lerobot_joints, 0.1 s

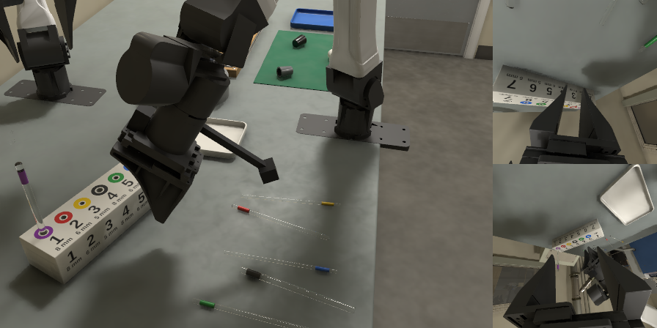R joints 34 -28 113 63 82 -14, 240 -163 190, 36 41 -84, -77 64 -1, 75. L joints 32 11 110 31 73 -48, 392 73 56, 23 -48 -85, 97 15 17, 27. Camera 823 287 491, -77 -19 -61, -23 97 0
{"right_j1.pos": 34.1, "right_j2.pos": -28.4, "right_j3.pos": 113.0, "right_j4.pos": 63.3, "right_j5.pos": 82.0, "right_j6.pos": -14.1, "right_grip.pos": 100, "left_j1.pos": 31.7, "left_j2.pos": 11.4, "left_j3.pos": 109.9, "left_j4.pos": 30.8, "left_j5.pos": 73.1, "left_j6.pos": -47.8, "left_grip.pos": 36}

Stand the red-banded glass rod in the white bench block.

{"right_j1.pos": 34.1, "right_j2.pos": -28.4, "right_j3.pos": 113.0, "right_j4.pos": 63.3, "right_j5.pos": 82.0, "right_j6.pos": -14.1, "right_grip.pos": 100, "left_j1.pos": 33.2, "left_j2.pos": 10.1, "left_j3.pos": 110.6, "left_j4.pos": 39.3, "left_j5.pos": 81.6, "left_j6.pos": -52.5, "left_grip.pos": 42}
